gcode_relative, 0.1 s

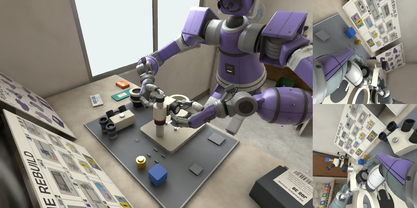R 527 -45 145, -1 100 -6, 88 -1 -48, 32, tips 14 24 124, 25 72 125, 5 70 125, -10 43 56. L 522 37 150, 9 -100 -3, -80 -9 59, 32, tips 14 -24 124, 24 -70 125, 5 -72 125, -10 -43 56. Base. Camera 932 361 514, -58 -60 -55, -72 69 -1

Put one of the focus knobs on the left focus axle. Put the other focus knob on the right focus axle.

T1 G91 G1 X-1.3 Y2.9 Z-0.9 A0.0 B0.0 C0.0 S17.2
T2 G91 G1 X-0.9 Y-2.5 Z1.1 A0.0 B0.0 C0.0 S17.5
